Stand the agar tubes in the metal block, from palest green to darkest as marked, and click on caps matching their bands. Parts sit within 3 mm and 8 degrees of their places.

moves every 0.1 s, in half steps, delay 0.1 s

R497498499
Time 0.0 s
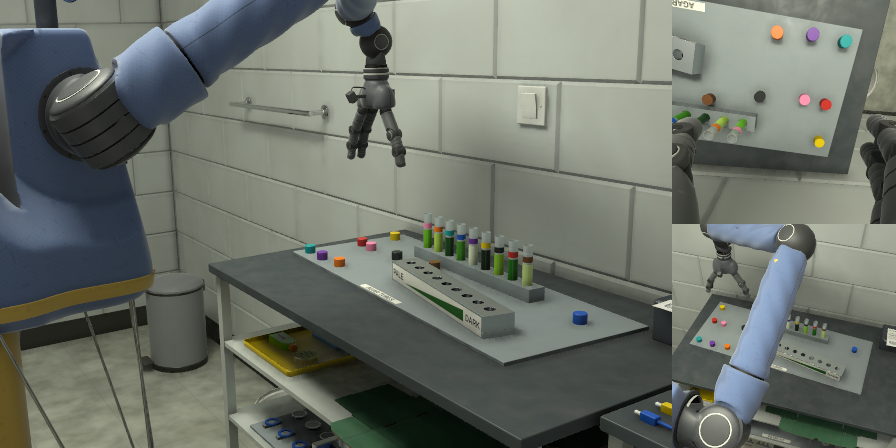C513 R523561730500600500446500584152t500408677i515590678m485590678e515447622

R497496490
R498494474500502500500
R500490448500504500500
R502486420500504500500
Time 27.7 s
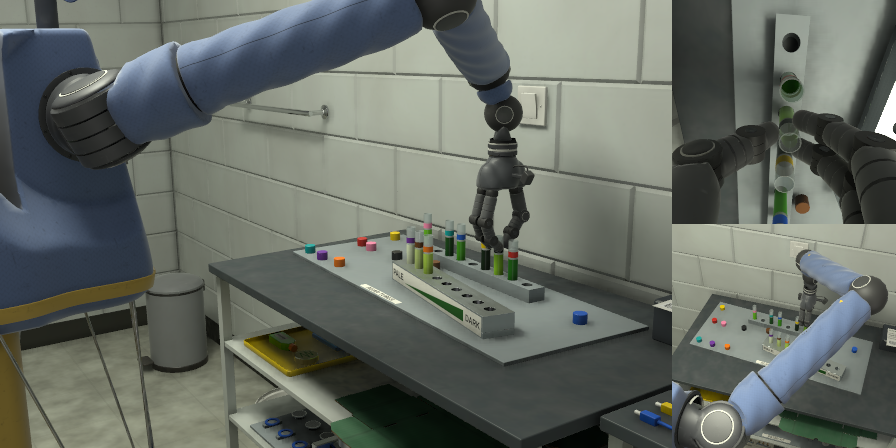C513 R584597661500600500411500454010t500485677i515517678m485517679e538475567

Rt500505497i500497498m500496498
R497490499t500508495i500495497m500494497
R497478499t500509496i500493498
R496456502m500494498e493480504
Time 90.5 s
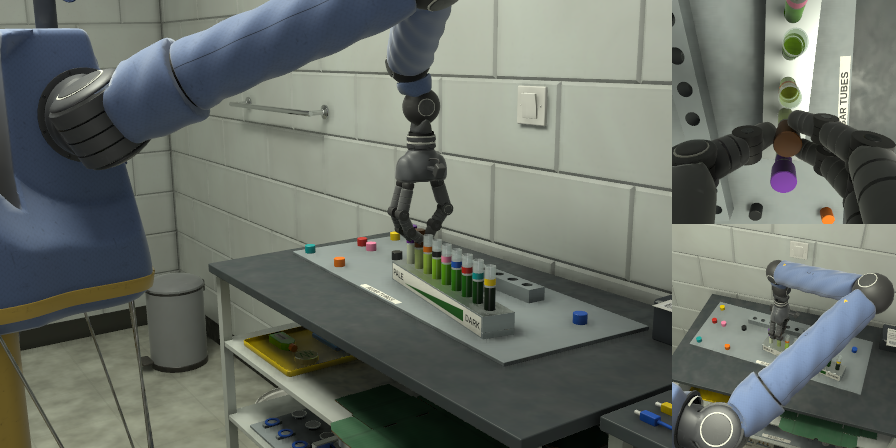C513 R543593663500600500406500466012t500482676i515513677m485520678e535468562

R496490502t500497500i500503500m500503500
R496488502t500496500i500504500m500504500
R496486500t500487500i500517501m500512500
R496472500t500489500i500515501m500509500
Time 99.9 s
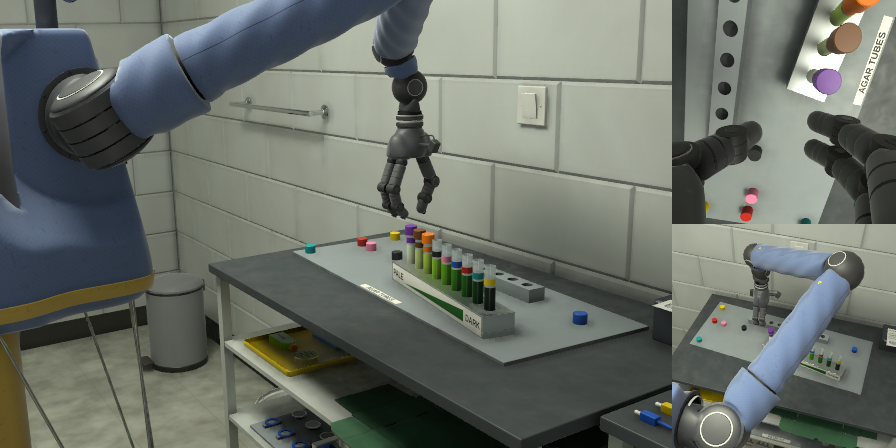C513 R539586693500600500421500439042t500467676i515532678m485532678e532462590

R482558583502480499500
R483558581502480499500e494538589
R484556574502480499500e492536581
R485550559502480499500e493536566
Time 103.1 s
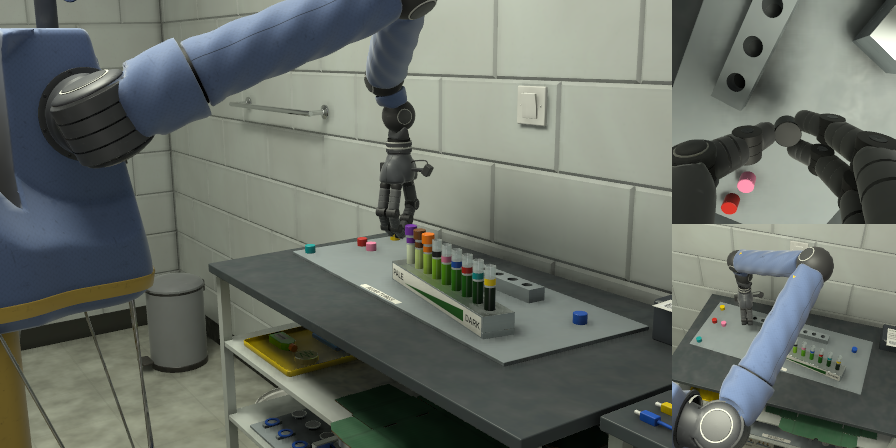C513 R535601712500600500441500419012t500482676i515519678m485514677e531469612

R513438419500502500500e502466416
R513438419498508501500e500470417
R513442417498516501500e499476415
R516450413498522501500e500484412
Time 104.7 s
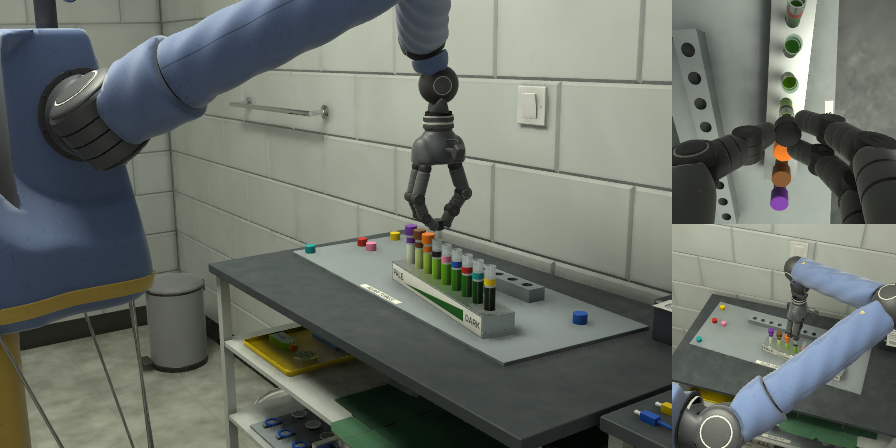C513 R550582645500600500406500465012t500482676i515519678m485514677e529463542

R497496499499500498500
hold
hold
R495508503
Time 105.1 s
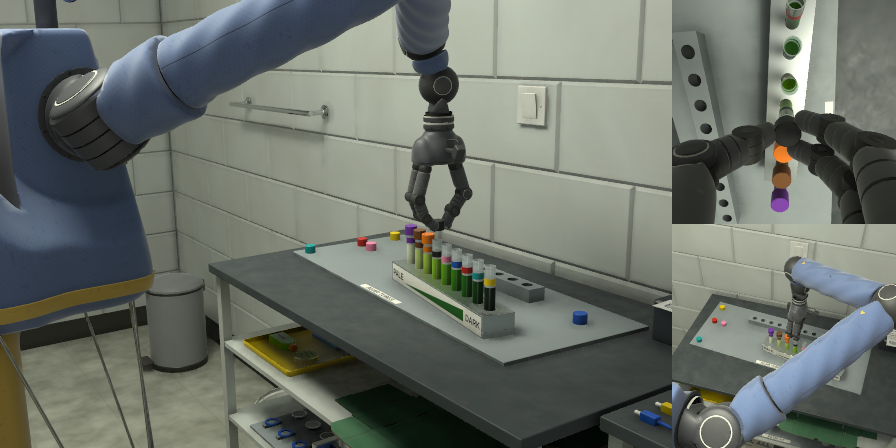C513 R550581644500600500406500466012t500482676i515519678m485514677e529463542

R494518505
R495520503
R496518502
R497516499
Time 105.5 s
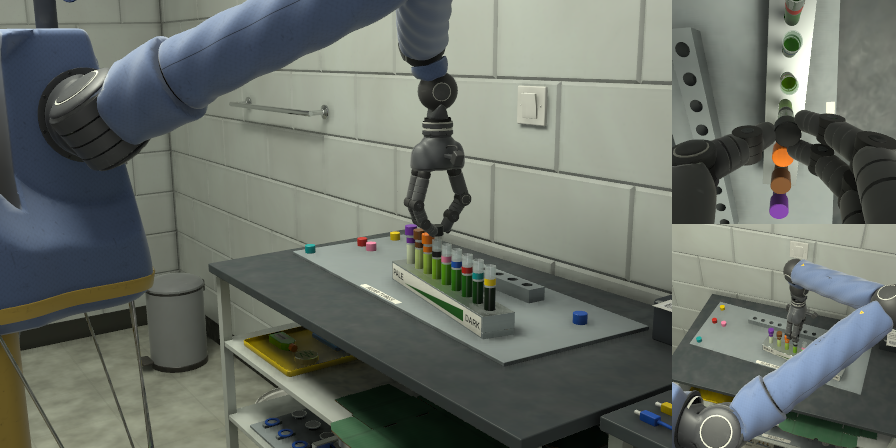C513 R549585645500600500406500466012t500482676i515519678m485514677e530464543

R497514499
R496508502
hold
hold
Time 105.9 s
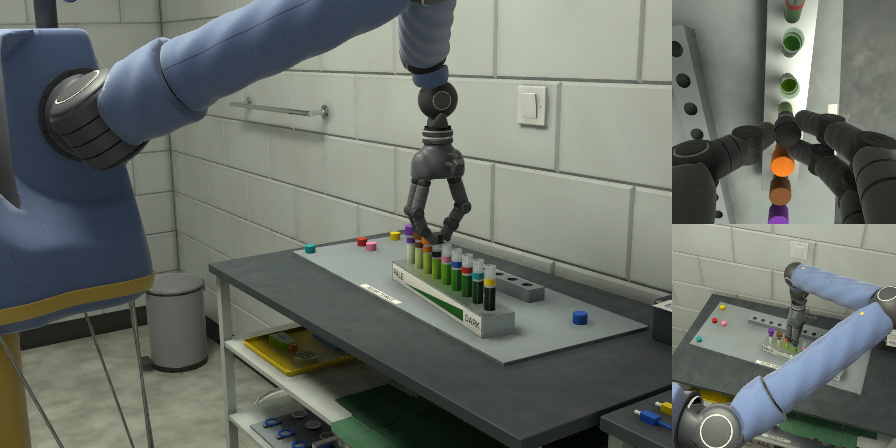C513 R549589645500600500406500465012t500482676i515519678m485514677e531466543

hold
R497510499
R498522501
R498524501
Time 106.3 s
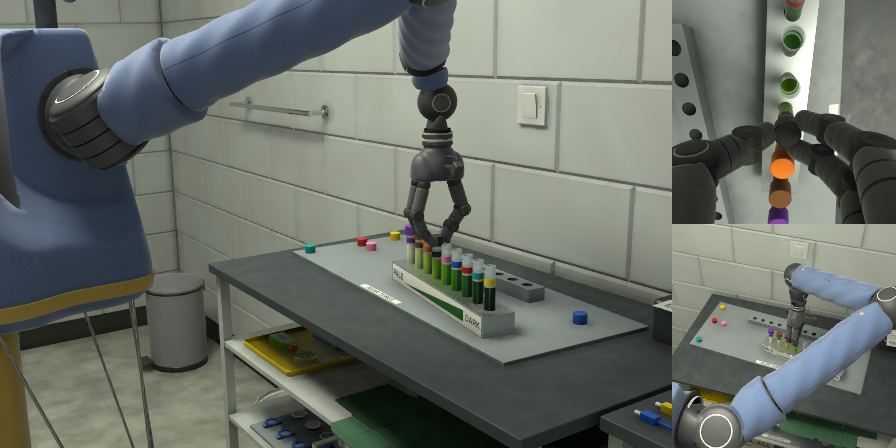C513 R549590645500600500406500465012t500482676i515519678m485514677e532467543

R497518499
R496518497
R497514499i500481492m500489496
hold
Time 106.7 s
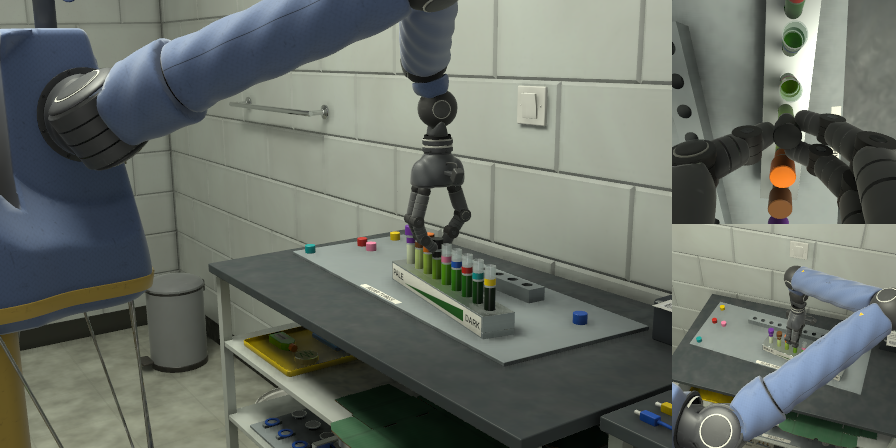C513 R549593645500600500406500465011t500482676i515519678m485512676e532469544

hold
R497504499t500515494i500485494m500493498
R497500499t500505499i500495499m500498500e499500498
R497496499t500499500i500501500m500501500e499498498
R496494500t500498500i500502500m500502500e500500496
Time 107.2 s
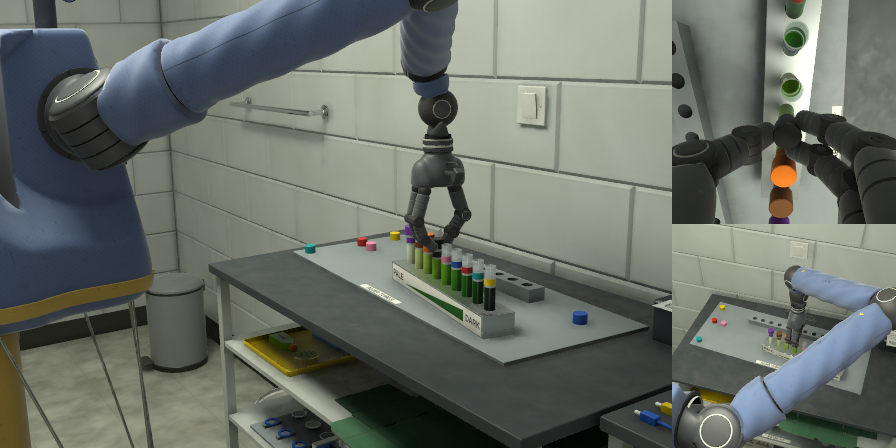C513 R549592645500600500406500465012t500481676i515520678m485512676e532468544

R496492500t500497500i500503500m500503500e500500496
R496486500t500496500i500503500m500504500
R496470500t500488500i500511500m500517501
R495458507t500490500i500509500
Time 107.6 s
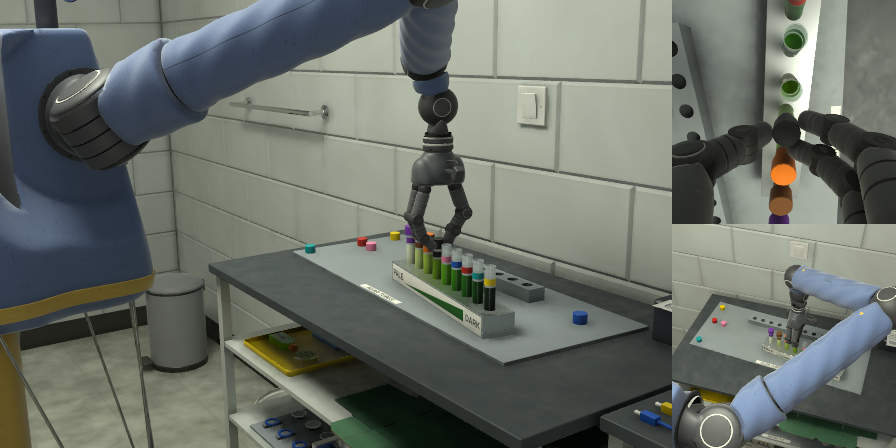C513 R549591645500600500406500465019t500477676i515523678m485515676e532467544

R488456533500498500500m500512501
R478462563i500502500m500505501e501476555
R471474589500498500500e505478580
R468484604500496500500e508486595
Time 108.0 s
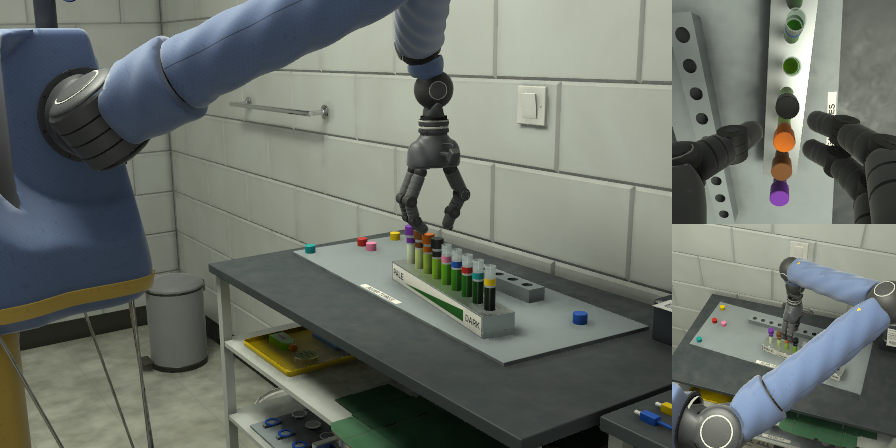C513 R547583651500600500406500465041t500468676i515532678m485530677e531463549

R464496606500496500500e509496601
R466502605500496500500e508502599
R465512603500496500500e507510602
R465518603502496499500e504514599
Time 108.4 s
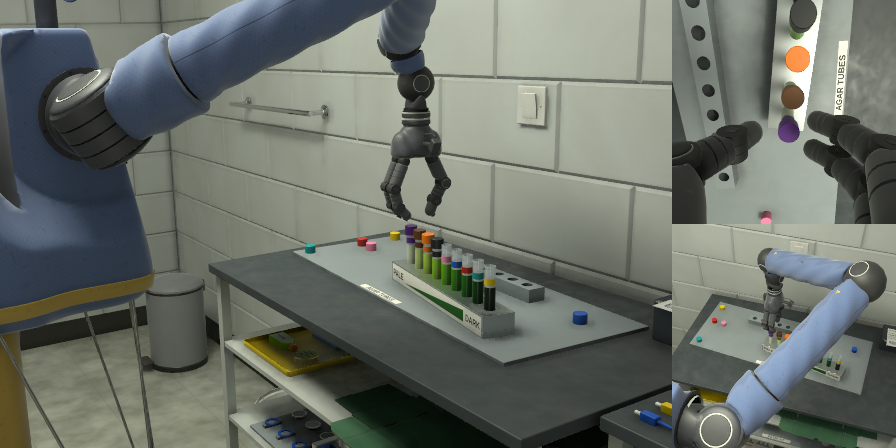C513 R540582674500600499408500462041t500468676i515532678m485531678e532460572

R465528603e503520597
R466532601502496499500e501524598
R468534600502496499500e497528600
R468534600502496499500e494532598
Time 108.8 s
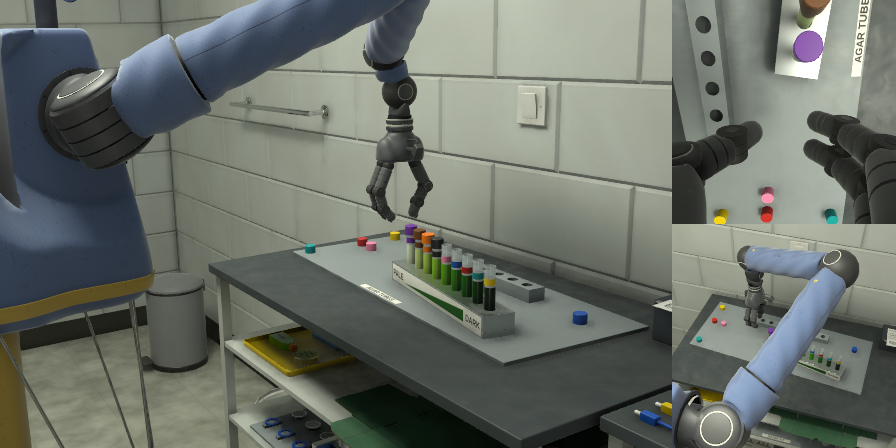C513 R533588697500600499409500459041t500467676i515532678m485531678e532462595

R468536600502496499500e489534598
R467536598502496499500e487536597
R466534601e480536598
R468536600502496499500e478540597
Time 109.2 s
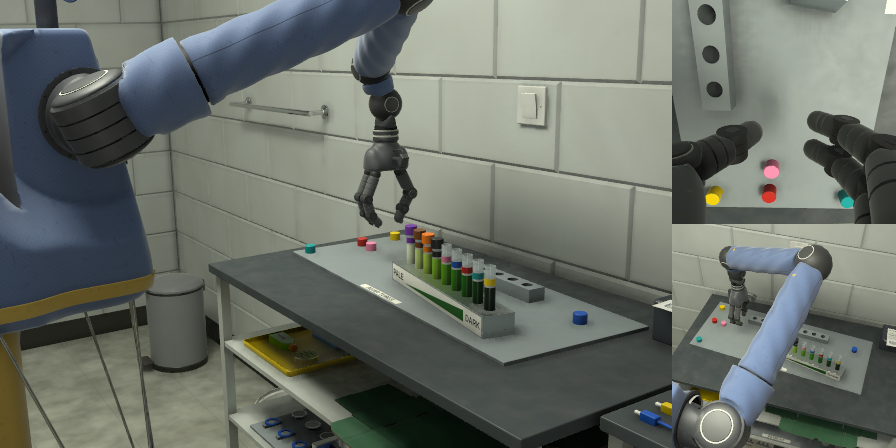C513 R526596719500600499410499457041t500467676i515532678m485531678e529469618

R470536592e476540589
R473534579502496499500e477536577
R482530552
R490524530
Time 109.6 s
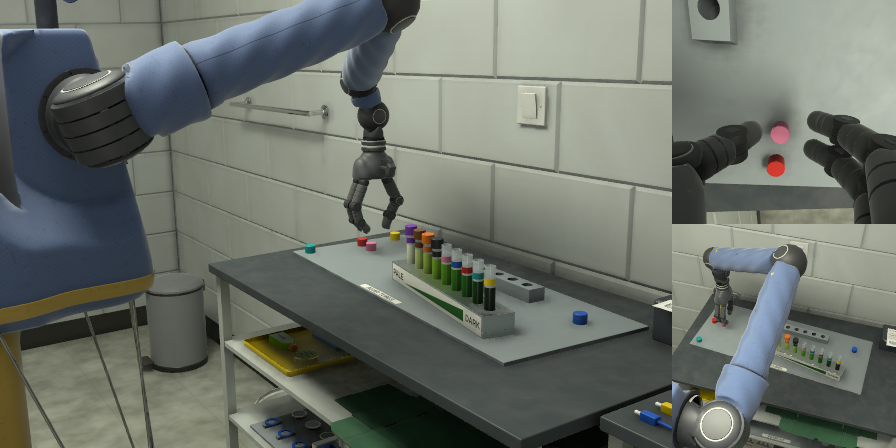C513 R520605739499600499411499454041t500467676i515532678m485531678e523476638

R497512511
hold
hold
hold
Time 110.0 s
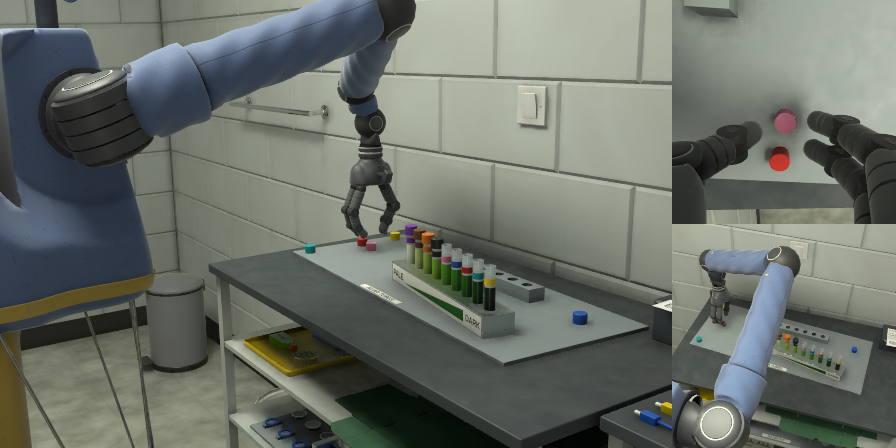C513 R519608743500600500411500454041t500467676i515532678m485531678e522479641

R498512501t500504500i500496500m500496500
R499526503t500505500i500495500m500495500
R499530503i500495500m500495500
R499526503t500505500i500495500m500495500
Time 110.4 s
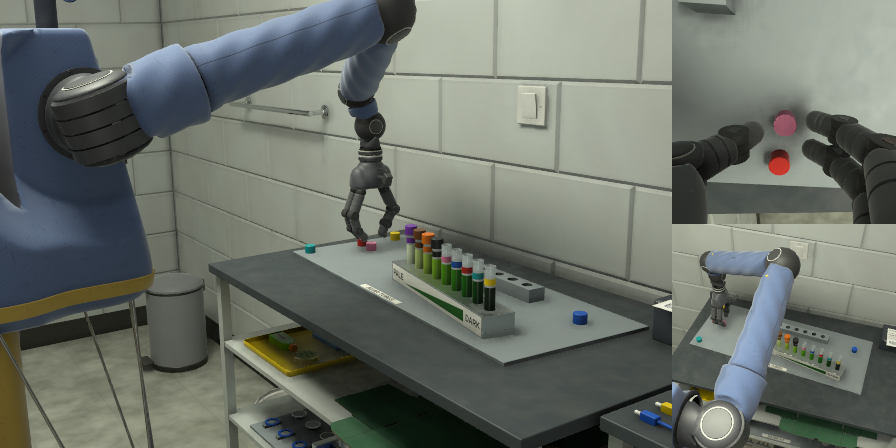C513 R519611743500600500411500454036t500470676i515529678m485528678e522481642

R497520499t500505500i500495500m500495500
R497514499t500505500i500495500m500495500
R497506499t500505500i500495500m500495500
Rt500505500i500495500m500495500
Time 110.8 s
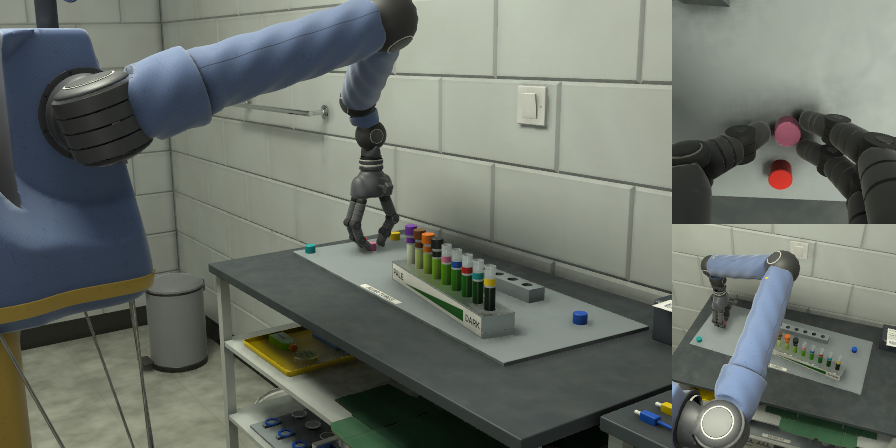C513 R519617743500600500411500454024t500476676i515523678m485523678e523484643

Rt500505500i500495500m500495500
R496498502t500499500i500495500m500499500
Rt500504499i500497499m500497499
Rt500512495i500492496m500491496
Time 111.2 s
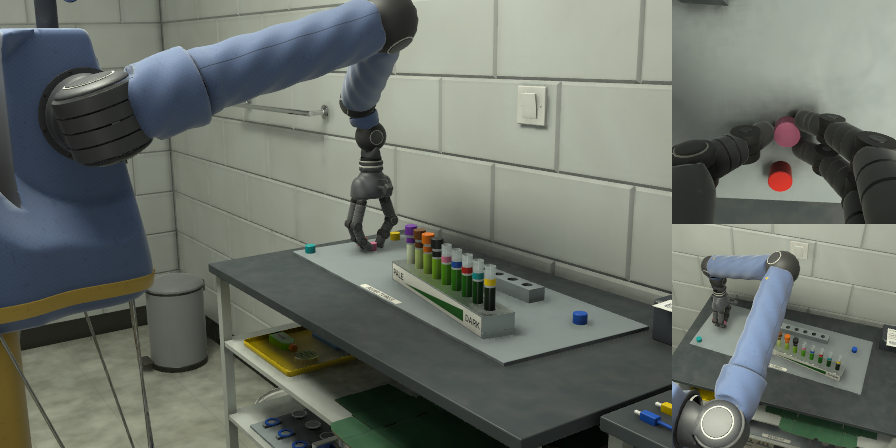C513 R519617743500600500411500454017t500479677i515519679m485519678e523484643

R497490499t500516494i500490496m500489496
R497480499i500489496
R498462501
R498450496
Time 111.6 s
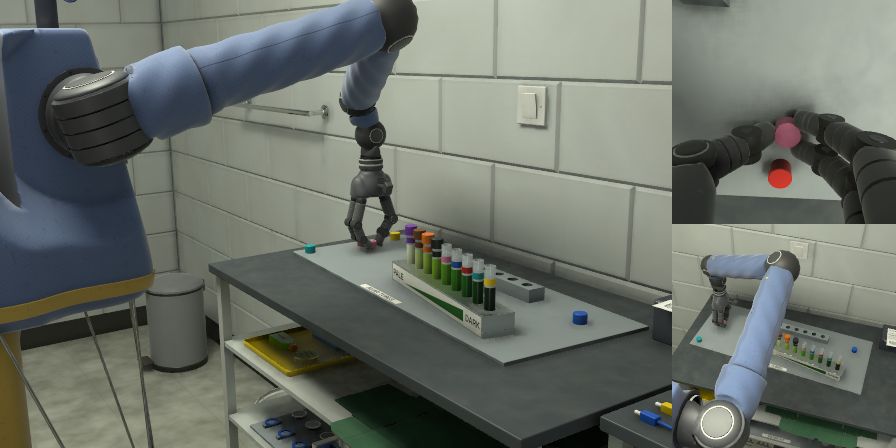C513 R519615743500600500411500454014t500481676i515518678m485518677e523483642

R505446475e503464471
R516448447500502500500
R521450422500504500500t500515494i500488496m500489496
R527456408t500516493i500487495m500488496
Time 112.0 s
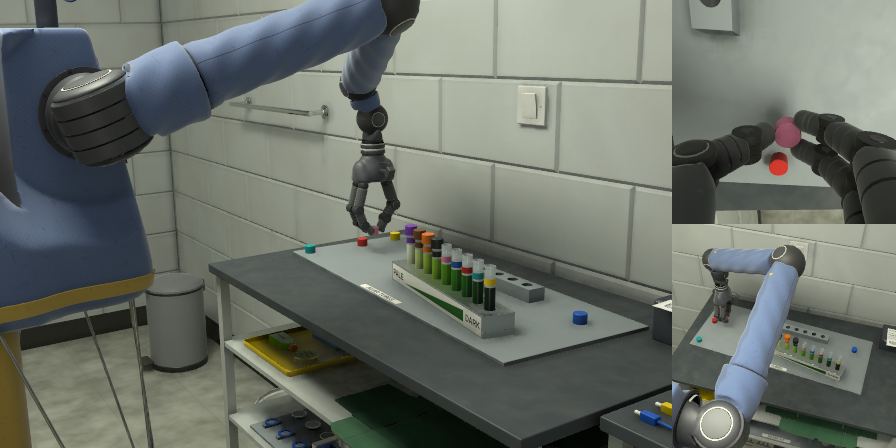C513 R521605737500600500411500455014t500481676i515518678m485518677e524475635

R529458402498502501500t500518492i500485494m500486495e524470407
R527458403498504501500t500520491i500484493m500485494e520470407
R526458401e518472403
R527458403498504501500i500484494e514476405
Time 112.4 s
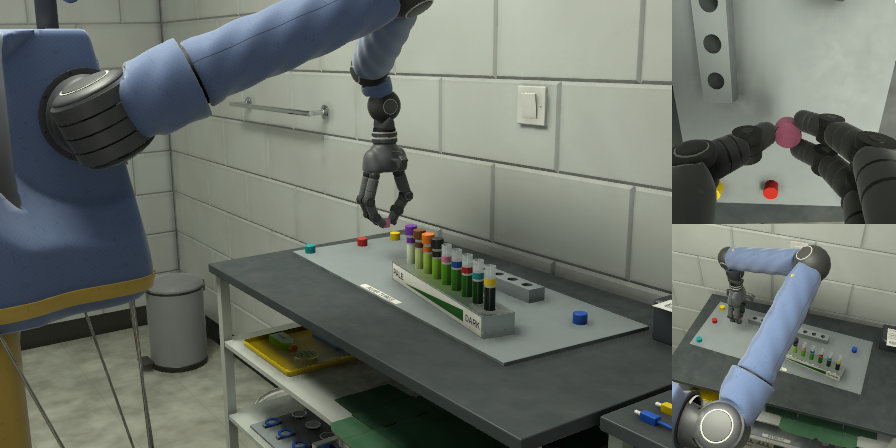C513 R528596716500600501410501457013t500482676i515518678m485517677e530468613

R529460402e512478404
R529460402498504501500e507480404
R529458402e503482404
R528460400498504501500e500484403
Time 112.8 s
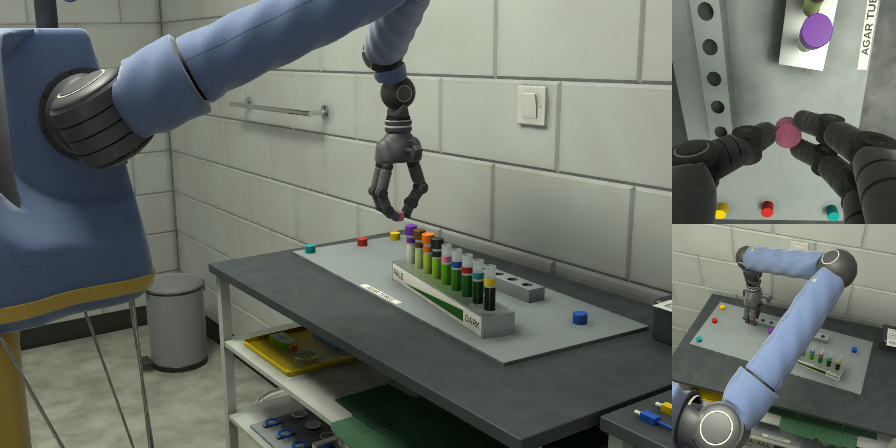C513 R534587695500600501409501459013t500482676i515518678m485517677e532462591

R528462400
R529470398497502499500
R529480398497504499500
R529486400498504501500e492506405
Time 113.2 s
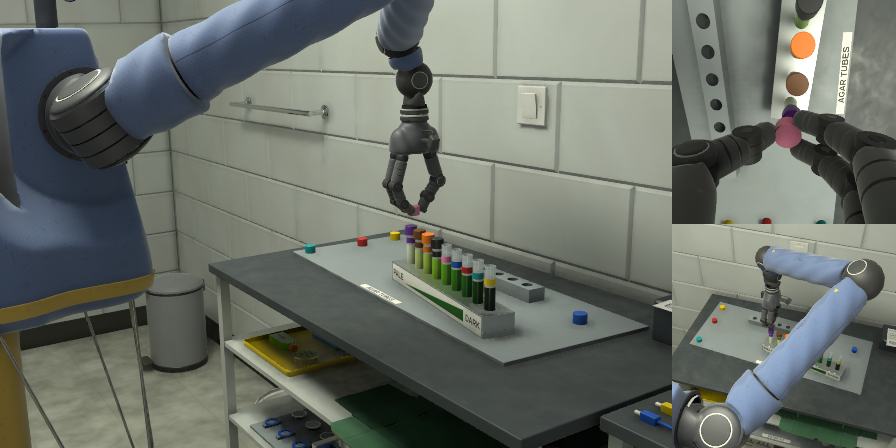C513 R541580672500600501408501461013t500482676i515518678m485517677e532459568

R529494395498504501500e489508404
R529498395e488514407
R527502403497502499500e490520415
R524506416497504499500e490522429
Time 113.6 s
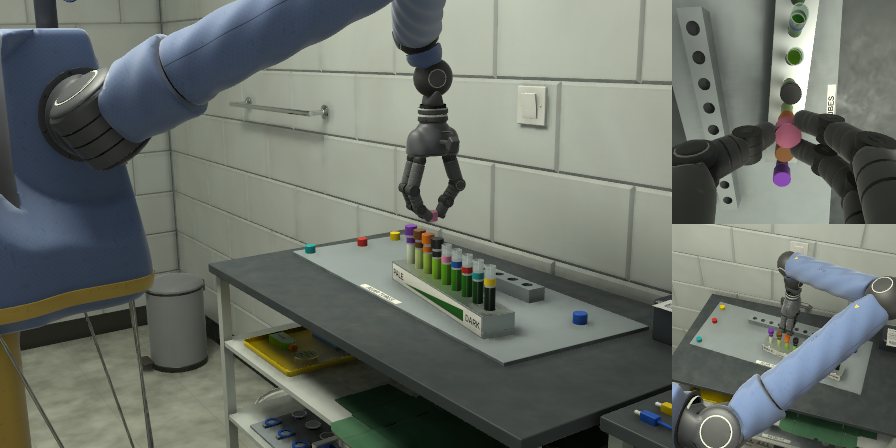C513 R548578649500600501407500464013t500482676i515518678m485517677e529460545

R516512440e495520451
R507510465e499516471
R502506486e501508488
R498500496
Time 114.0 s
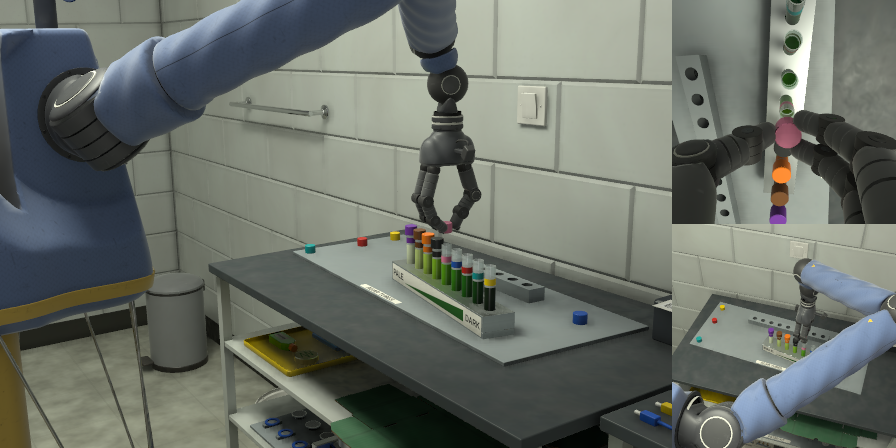C513 R553581635500600501406500465013t500482676i515518678m485517677e527464533

hold
hold
R498508501
R498520501
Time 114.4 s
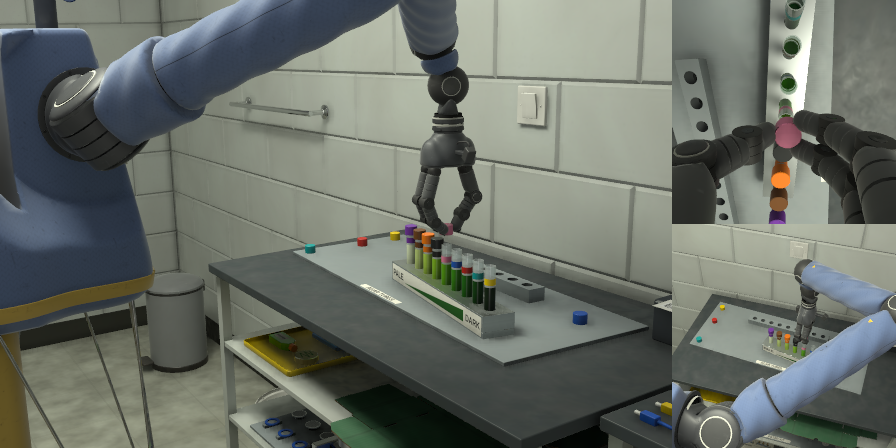C513 R553581634500600500406500465013t500482676i515518678m485517677e527464533

R498522501
R498518501
R496516500
R496514500
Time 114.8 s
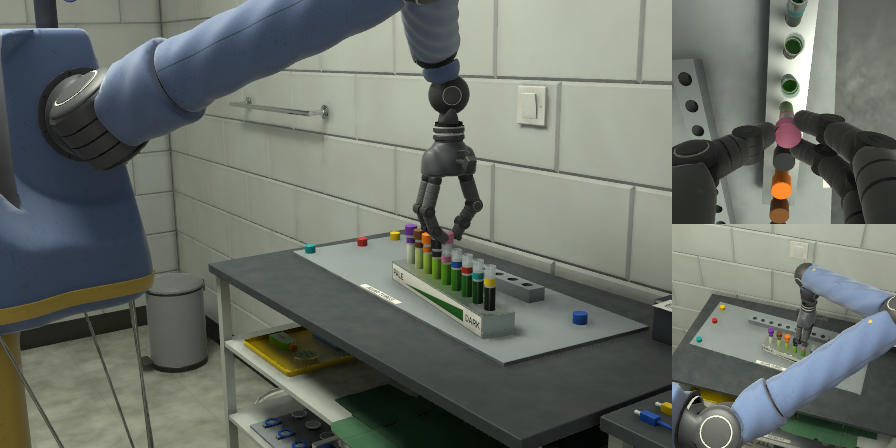C513 R553586634500600500406500465013t500482676i515518678m485517677e529467534

R498508501
R498500501
hold
hold
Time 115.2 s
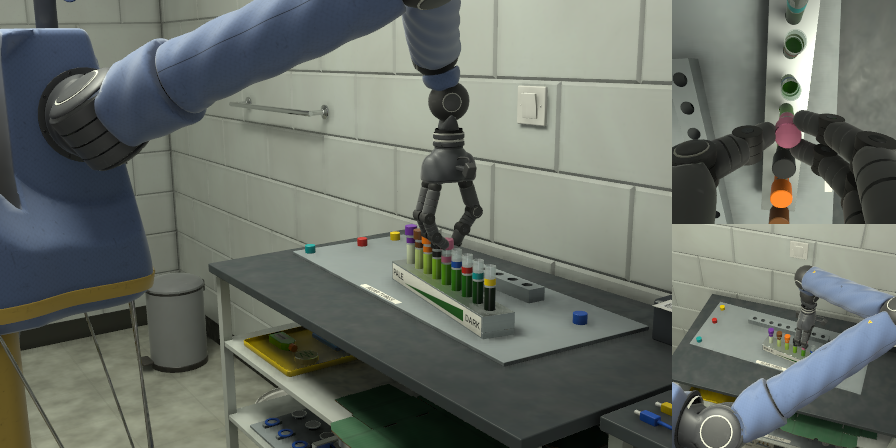C513 R553589634500600500406500465013t500482676i515518678m485517677e529468534

R498510501
R498522501
R497524499e505512502
R496520500
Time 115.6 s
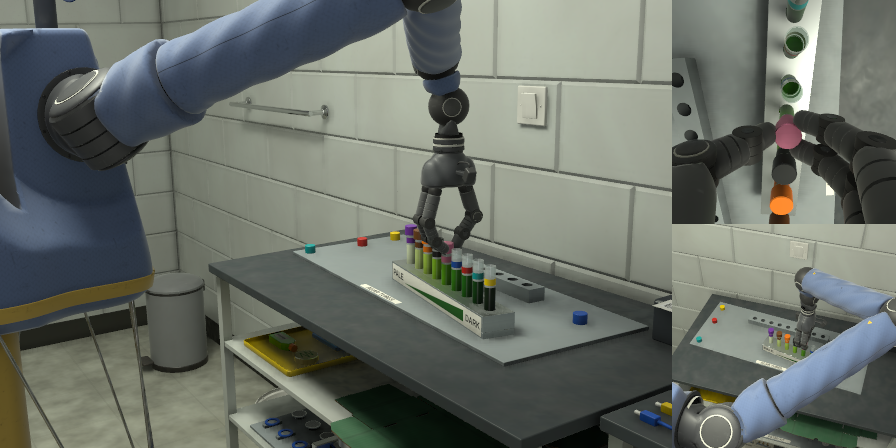C513 R553591635500600500406500465013t500482675i515518677m485517677e530469534

hold
R497516499
Ri500482493m500490497
hold
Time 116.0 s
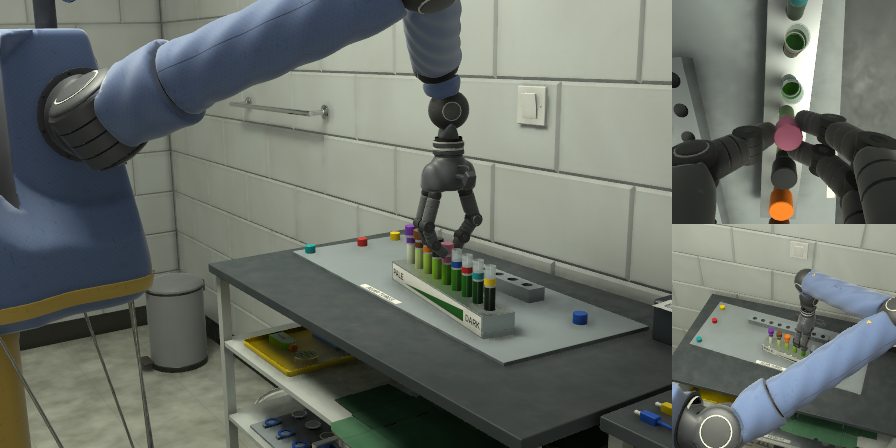C513 R553593635500600500406500465012t500482675i515519678m485514676e530469535

R497506499t500514494i500486495m500492498
R497504499t500505498i500495499m500497499
R497500499t500499500i500501500m500501500
R497496499t500498500i500502500m500502500
R497492499t500497500i500503500m500503500
R496490500t500496500i500504500m500504500
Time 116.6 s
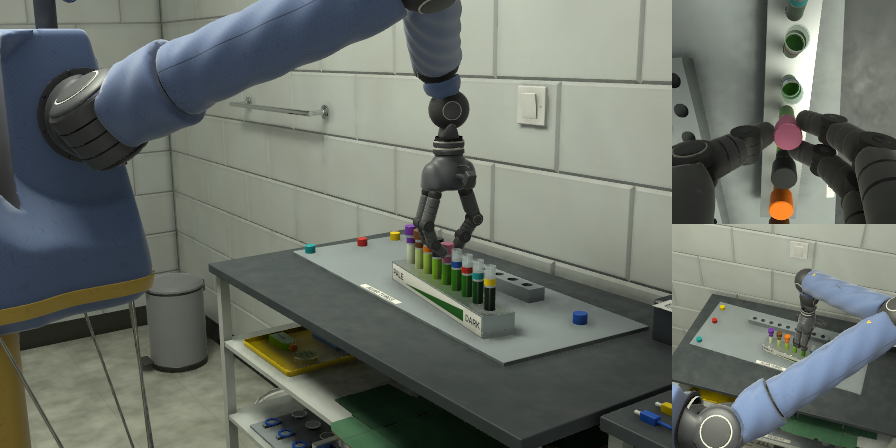C513 R553592634500600500406500465016t500480676i515521678m485516676e530469535

R496486502t500488500i500511500m500514501
R496472502i500509500
R500456500t500492501i500506500m500510502
R519450488m500505501
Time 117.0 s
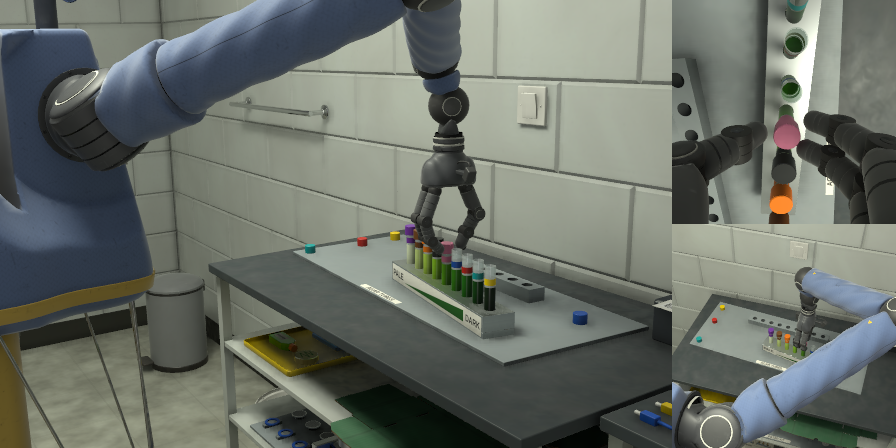C513 R553589634500600500406500465036t500470676i515530678m485526677e529468534

R544456475500498500500e488488481
R565466464500496500500e491492482
R579474457500494500500e494500485
R580502454e502514490
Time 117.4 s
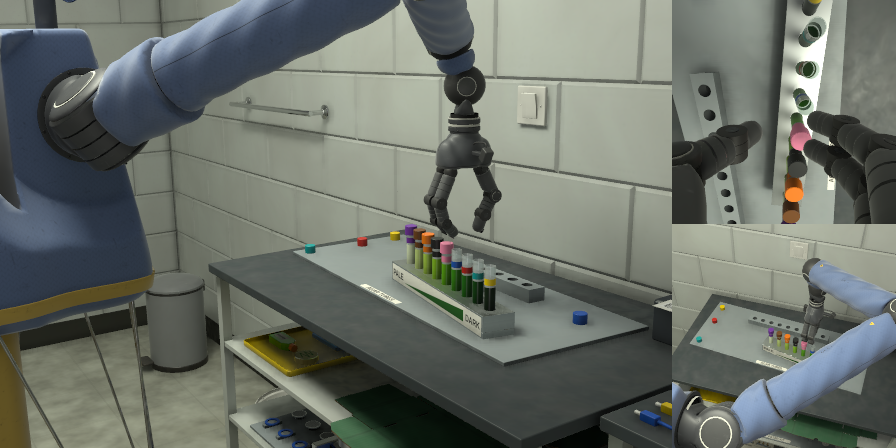C513 R562580630500600500407501464042t500467677i515531678m485531678e527465530

R578526455499496498500e509524495
R577542458499496498500e514528502
R576548459499496498500
R574552460499494498500e521550501
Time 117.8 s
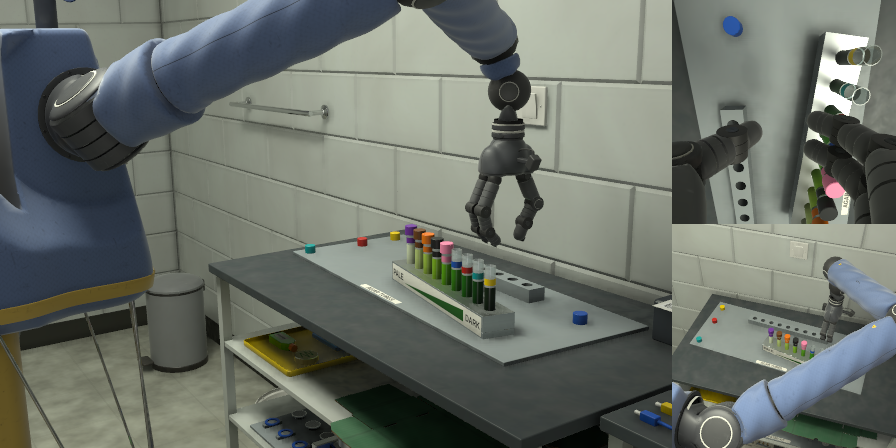C513 R580585620499600501408499460042t500467677i515532678m485531678e528469529

R573552458e521560498
R573550458500496496500e520552503
R572550461500496496500e519544511
R564548467501496497500e521554510
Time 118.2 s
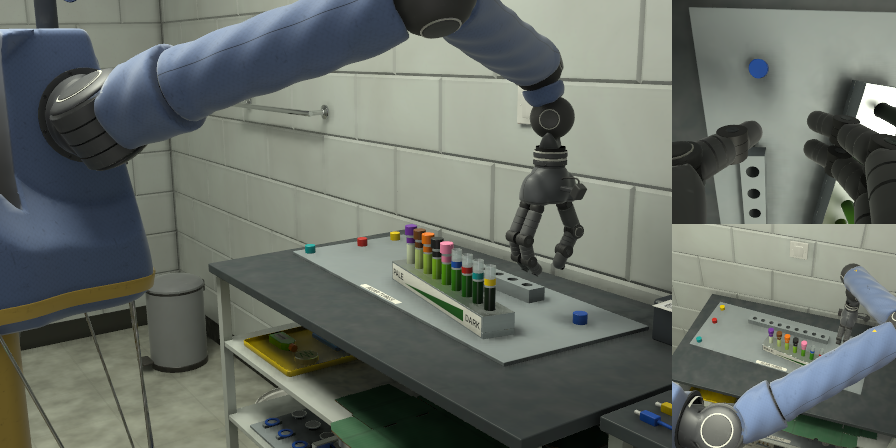C513 R597597611499600500410499457042t500467677i515532678m485531678e532478529

R551544472499496498500e518552509
R532536479498496496500e514536509
R516522492
R502508499501498497500
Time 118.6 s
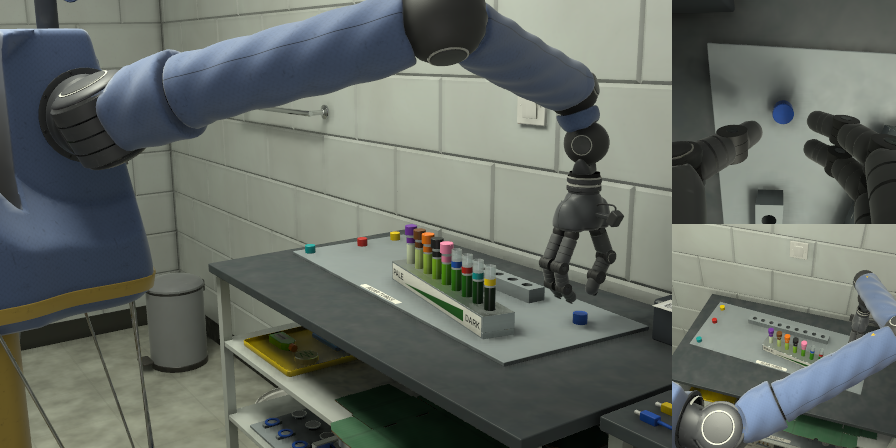C513 R610607604499600500411499454042t500467677i515532678m485531678e535487531

hold
hold
R498498501
hold
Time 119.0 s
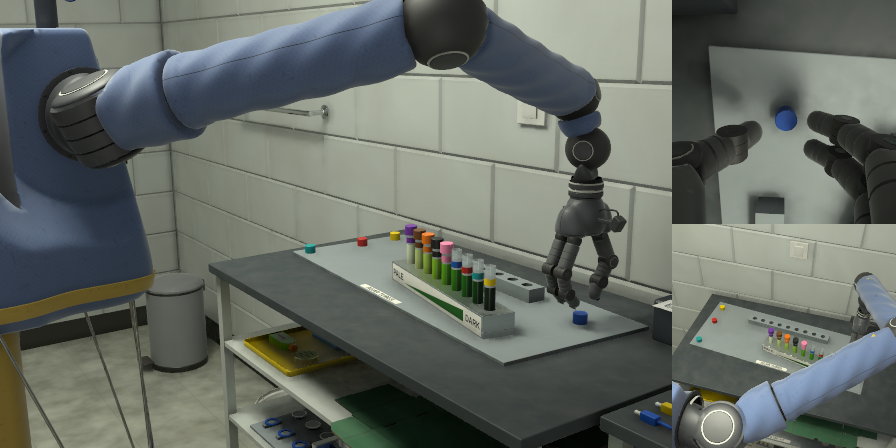C513 R610608604500600500411500454042t500467677i515532678m485531678e535488530

hold
R500510500t500505500i500495500m500496500
R502522499
R499528498t500505500i500495500m500496500e510532506
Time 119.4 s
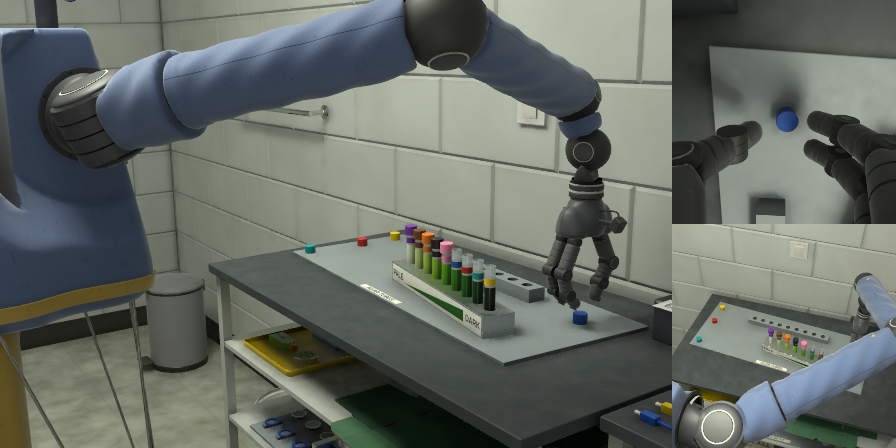C513 R611610604500600500411500454040t500468677i515531678m485531678e535488531

R497526499t500505500i500495500m500496500e509540500
R497520499t500505500i500495500m500496500e507532501
R498510501t500505500i500495500m500496500e506522504
R496504502t500505500i500495500m500496500e505514506
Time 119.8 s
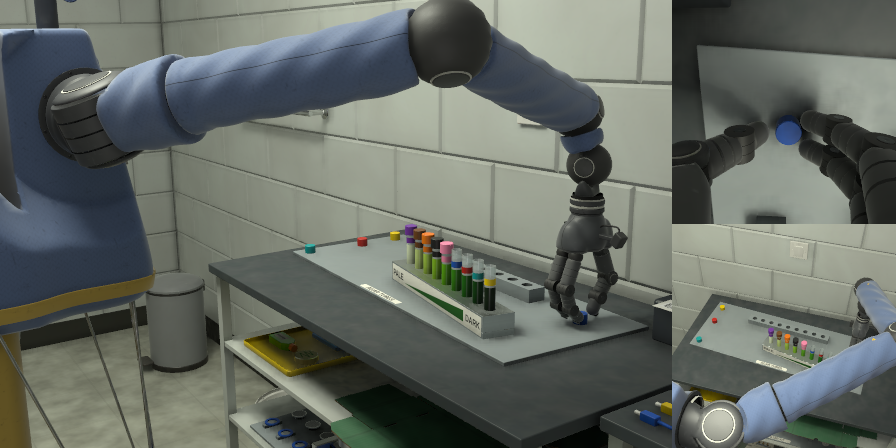C513 R611616604500600500411500454027t500475677i515524678m485525678e536494530

Rt500505500i500495500m500496500
R497498499t500505500i500495500m500496500
Rt500501500i500499500m500496500
Rm500499500
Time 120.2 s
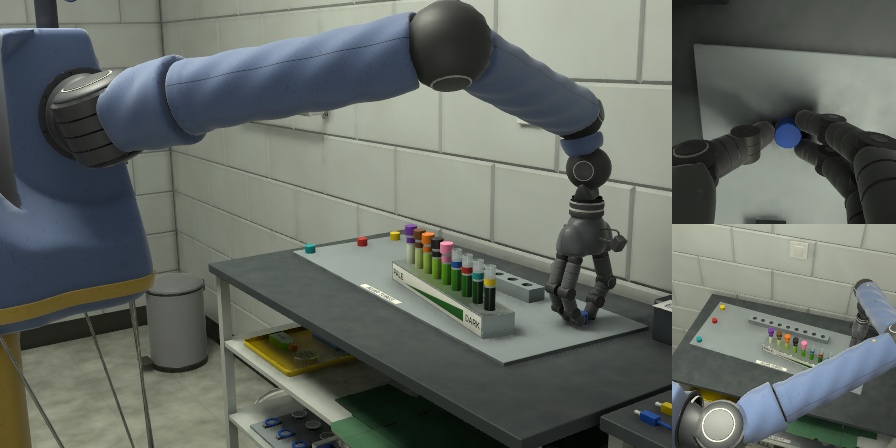C513 R611617604500600500411500454018t500480677i515520679m485521678e537495530

Rt500509496i500493497m500495498
R498488501t500517493i500487495m500490496
R498478501t500522490i500482493m500485494
R496462502
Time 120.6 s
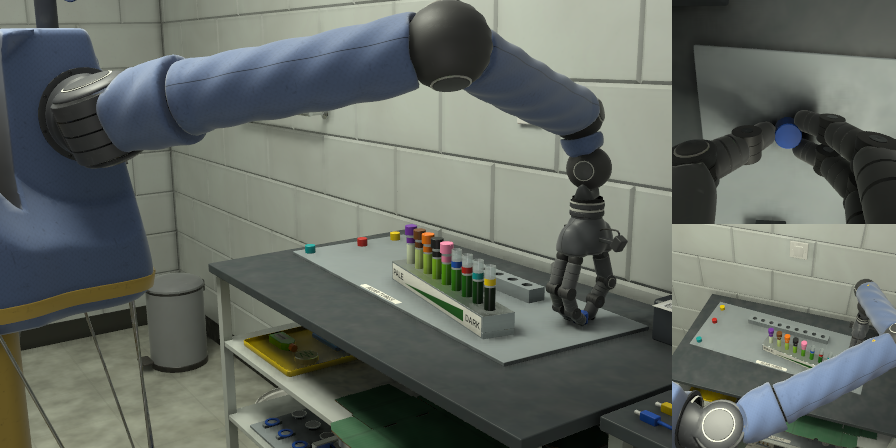C513 R611617604500600500411500454015t500482676i515519678m485519677e536495530

R492450502
R475444508498502501500t500519492i500482493
R455442517498504501500e492476493
R435444527500506500500e486466487
